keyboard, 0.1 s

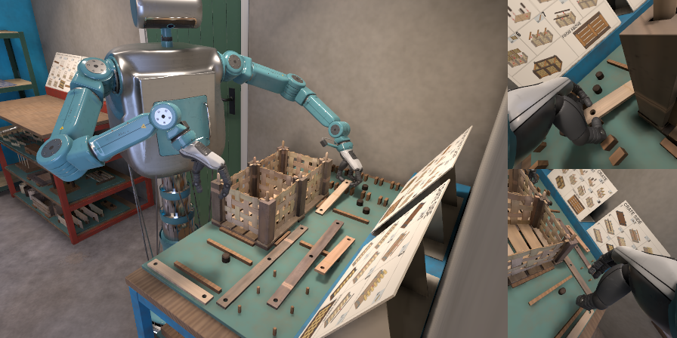R -105 423 764, 0 100 0, 96 0 -30, 50, tips 15 14 125, 21 79 126, 4 79 126. L 376 602 1147, -15 98 -9, -66 -3 75, 15, tips 17 -26 107, 17 -67 108, 6 -45 63. Base. Camera 655, 1 43 91, 100 -2 0

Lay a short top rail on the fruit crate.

R> x1 L> d10 r2 w10 x15
